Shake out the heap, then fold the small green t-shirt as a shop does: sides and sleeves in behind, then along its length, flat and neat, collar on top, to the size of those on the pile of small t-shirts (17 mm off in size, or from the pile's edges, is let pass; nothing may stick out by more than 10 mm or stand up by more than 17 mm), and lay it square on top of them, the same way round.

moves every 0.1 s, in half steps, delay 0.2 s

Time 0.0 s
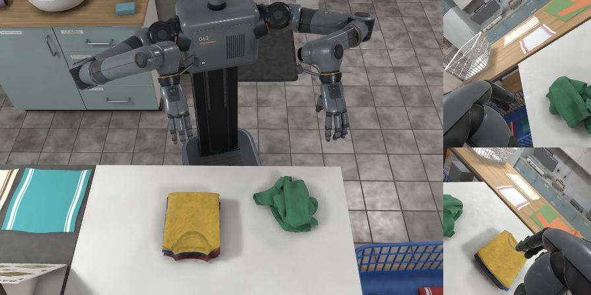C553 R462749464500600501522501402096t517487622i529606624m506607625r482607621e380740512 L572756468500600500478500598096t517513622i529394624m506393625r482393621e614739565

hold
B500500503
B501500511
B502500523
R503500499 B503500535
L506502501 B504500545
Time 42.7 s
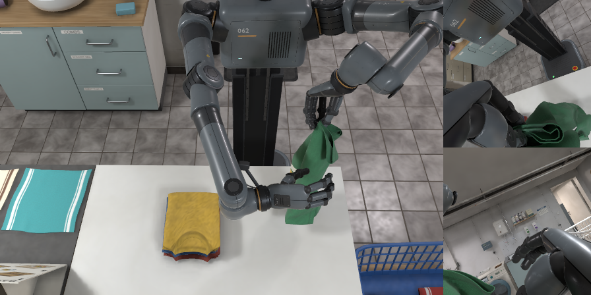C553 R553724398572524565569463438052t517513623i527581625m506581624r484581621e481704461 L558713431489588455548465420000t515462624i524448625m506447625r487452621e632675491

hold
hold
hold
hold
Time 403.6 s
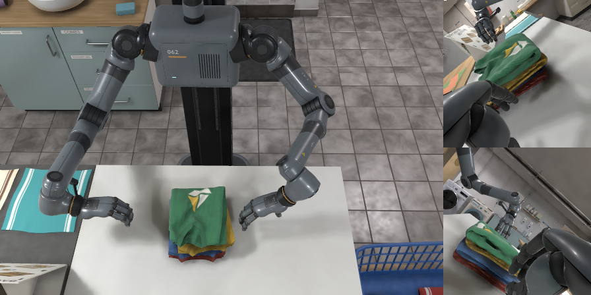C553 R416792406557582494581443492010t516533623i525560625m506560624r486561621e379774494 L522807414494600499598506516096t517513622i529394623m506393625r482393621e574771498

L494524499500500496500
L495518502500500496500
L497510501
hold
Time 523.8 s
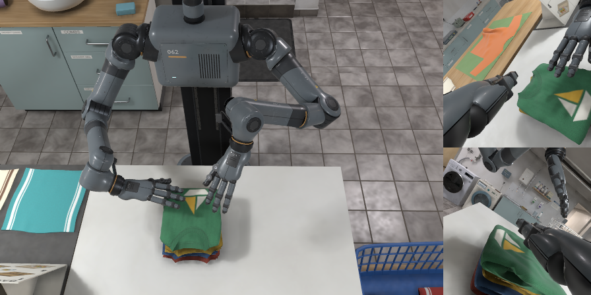C553 R439795422539592497590461480028t558603574i533642597m506653601r478645597e377782508 L497764421507599512548486587029t558397574i533357597m506347601r478356597e573755480

R497458501508522511500
R497460501508522511500
R498460499507522513500
R498462499507522513500
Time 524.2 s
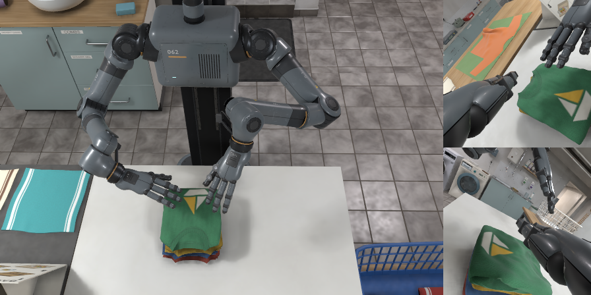C553 R438786422530595497588471463028t558603574i533642597m506653602r478645597e374779508 L497764421507599512548486587029t558397574i533357597m506347601r478356597e573755480

R498464499507522513500i500500499
R498464499507522513500
R498466499507522513500
R498470499507522513500
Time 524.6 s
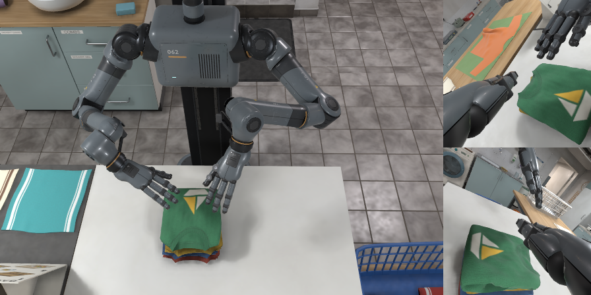C553 R437777422521598498583481447028t558603574i533642597m506653602r478645597e372776505 L497764421507599512548486587029t558397574i533357597m506347601r478356597e573755480

R500470500505522512500
R500472500507520513500
R500476500507520513500
R499478497507522513500
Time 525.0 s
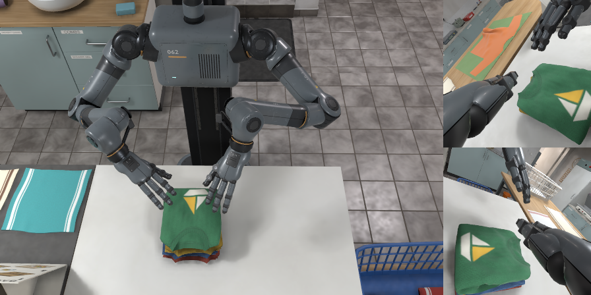C553 R437771422511599501574492433028t558603574i533642596m506653602r478645597e370772501 L497764421507599512548486587029t558397574i533357597m506347601r478356597e573755481

R499480497508522511500
R500484500506520510500
R500488500505518512500
R500490500506516510500
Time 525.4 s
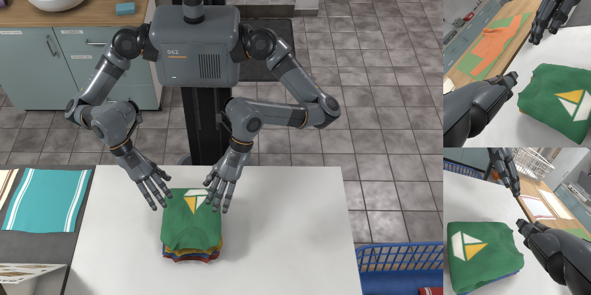C553 R437766422503600505562502422028t558603574i533642596m506653602r478645597e370768495 L497764421507599512548486587029t558397574i533357597m506347601r478356597e573755481

R501492498504516509500
R501496498505514507500
R500498500503512506500
R500498500503508506500
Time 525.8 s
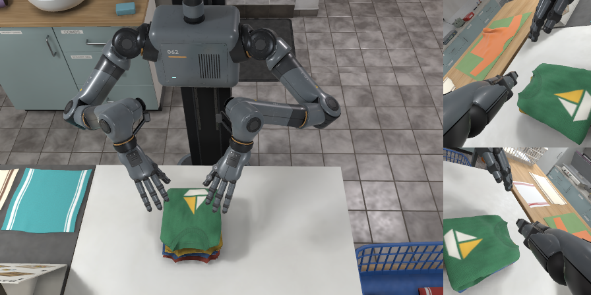C553 R436764422497600509552510415028t558603574i533642596m506653602r478645597e371765490 L497764421507599512548486587029t558397574i533357597m506347601r478356597e573755481

R502500501503506504500
R502500501501504503500
hold
R500498500500500500500
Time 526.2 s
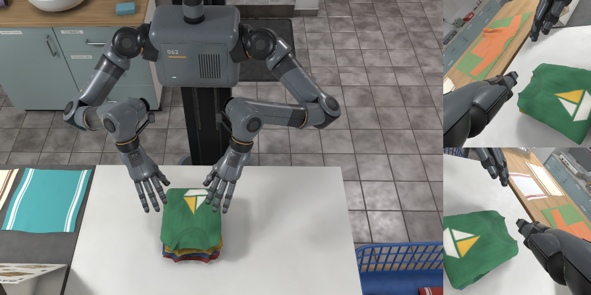C553 R437764422494599512546514412028t558603574i533642596m506653602r478645597e372763488 L497764421507599512548486587029t558397574i533357597m506347601r478356597e573755481

hold
R497500501 L502500501
R487494507 L514494508
R475488514e471484516 L526488514
R462484520e456472524 L539482521
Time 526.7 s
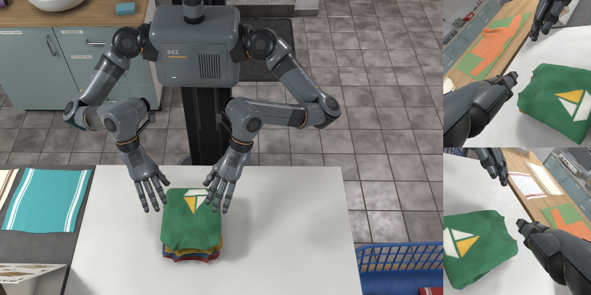C553 R436764422494599512545514412028t558603574i533642596m506653602r478645597e372763488 L498764421507599512548486587029t558397574i533357597m506347601r478356597e573755481

R455480526e459480530 L547480523
R452480526 L550478525
R453480525e467484532 L549480524
R459482521e462472532 L542484520
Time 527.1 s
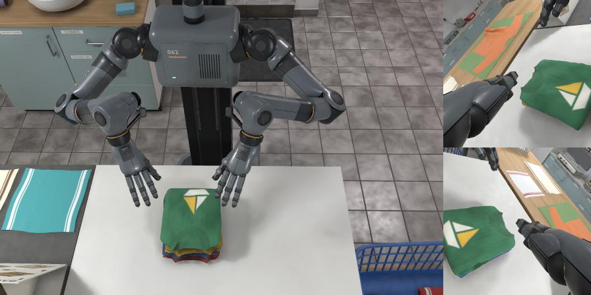C553 R429761426494599512545513412028t558603574i533642596m506653602r478645597e365759492 L505761425506599512548487587029t558397574i533357597m506347601r478356597e578755486

R466486516e471476525 L533486515
R482492508 L519492508
L505498503
hold
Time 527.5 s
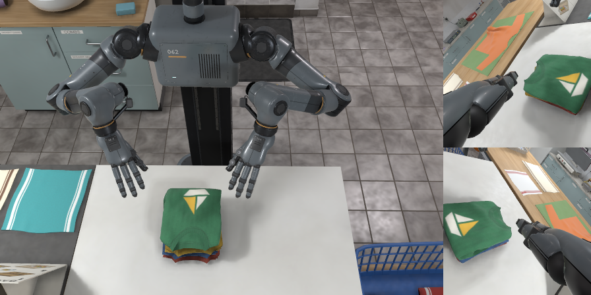C553 R420757431494599512545513412028t558603574i533642596m506653602r478645597e358755499 L515757429506599512547487587029t558397574i533357597m506347601r478356597e583754493

L501500498
hold
Lt510507505i499504505m500502503
Lt522532521i498515515m500512512r501505505
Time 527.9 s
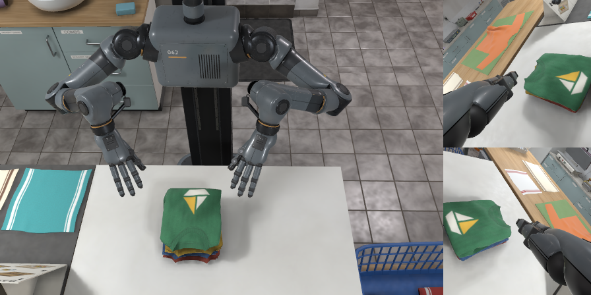C553 R419757431494599512545514412028t558603574i533642596m506653602r478645597e358755500 L515757430507599512547486587029t558397574i533357597m506347601r478356597e583754493

Lt514562538i497524520m500524517r502514513
Lt480586545i496532521m500535517r503527519
Lt446585532i497523513m500531513r503524515
Lt444560514i499514507m500521507r502523511
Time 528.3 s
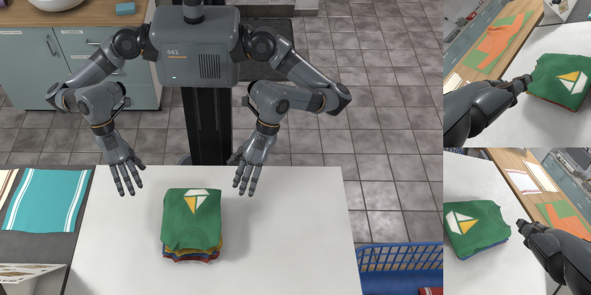C553 R419757431494599512545514412028t558603574i533642596m506653602r478645597e358755500 L516757430507599512547486587043t578423592i532370610m506359612r479361603e583754493

Lt464533499m500511503r501513505
Lt485514497i500502501r501508503
Lt494506498
hold
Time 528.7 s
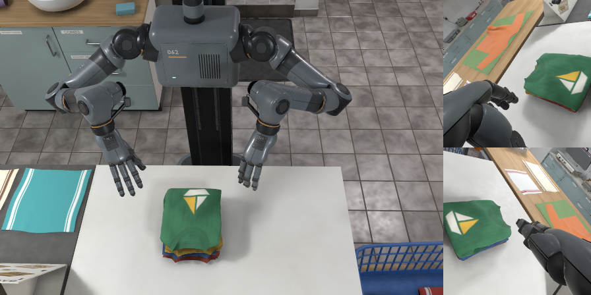C553 R419757431494599512545514412028t558603574i533642596m506653602r478645597e358755500 L516757430507599512547486587096t523507624i529393623m506391625r482390620e583754493

Ri500500501
Rt510492506i499495507m500497503r500499501
Rt522465522i498483517m500486512r501493507
Rt513435539i497473522m500469519r502484514
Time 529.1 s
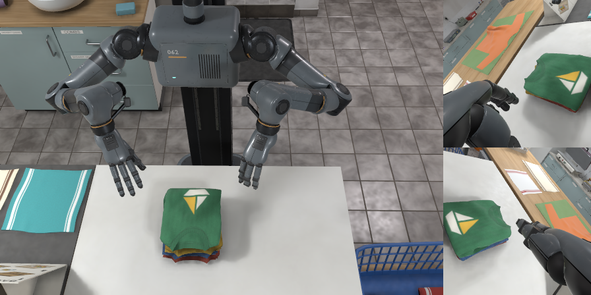C553 R419757431494599512545514412028t558603574i533643596m506653602r478645597e358755500 L516757430507599512547486587096t517513622i529394624m506393624r482393621e583754493

Rt478412545i497474519m500466518r502477517
Rt444417531m500469511r503475515
Ri499487506r502484509
Rt469469498m500491501r501486506
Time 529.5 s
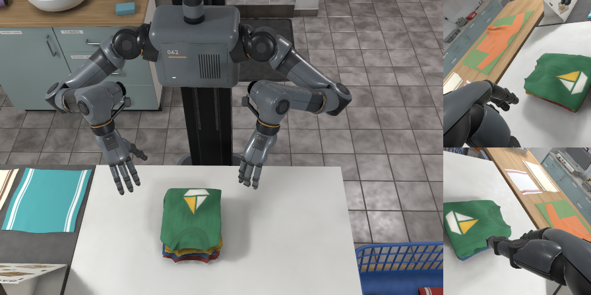C553 R419757431494599512545514412059t574546611i530619617m506625620r480630610e358755500 L516757430507599512547486587096t517513622i529394624m506393624r482393621e583754493

Rt487486496
Rt492493498
hold
Rr500499500
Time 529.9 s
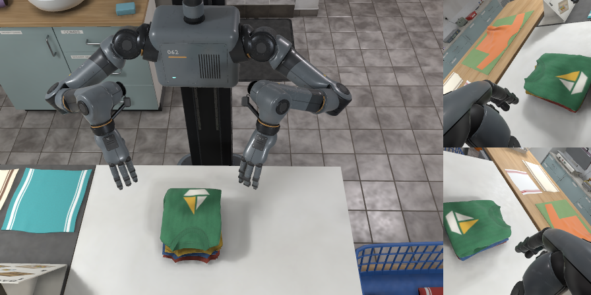C553 R419757431494599512545514412096t522490623i529603624m506608624r482609620e358755500 L516757430507599512547486587096t517513622i529394624m506393624r482393621e583754493

hold
hold
hold
hold
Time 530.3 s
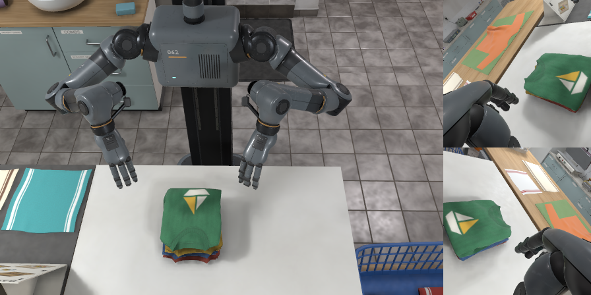C553 R419757431494599512545514412096t517487622i529603625m506607624r482607621e358755500 L516757430507599512547486587096t517513622i529394624m506393624r482393621e583754493

hold
hold
hold
hold
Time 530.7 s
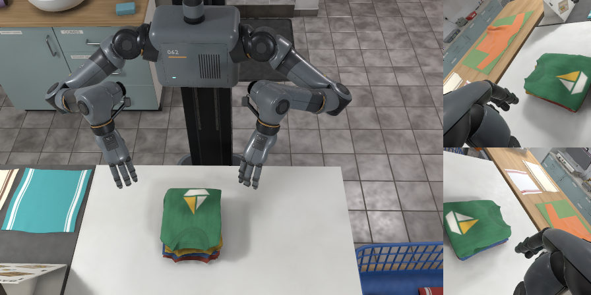C553 R419757431494599512545514412096t517487622i529603625m506607624r482607621e358755500 L516757430507599512547486587096t517513622i529394624m506393624r482393621e583754493

hold
hold
hold
hold
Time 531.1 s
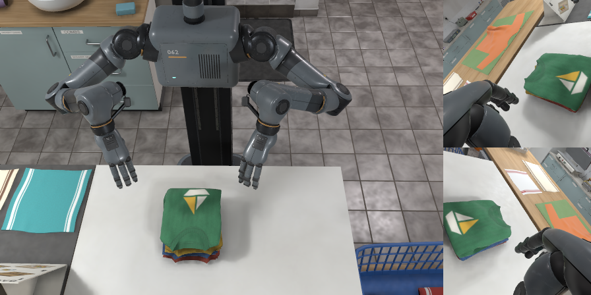C553 R419757431494599512545514412096t517487622i529603625m506607624r482607621e358755500 L516757430507599512547486587096t517513622i529394624m506393624r482393621e583754493

done
